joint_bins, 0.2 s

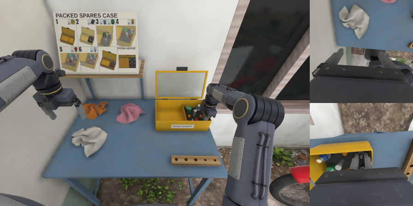R joints 2 49 -12 63 -12 66 85, 599 -309 82, 0 -1 -100, -100 -1 0, 15. L joints -9 7 -15 83 -18 89 -6, 411 344 313, 0 0 -100, 1 -100 0, 110. Torso joints 475. Base. Head 0 41. Camera 57 0 697, 75 0 -66, 0 -100 0

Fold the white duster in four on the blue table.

125 124 128 124 128 137 128 52 128 128 128 128 128 128 128 255 128 128 128 128 128 128
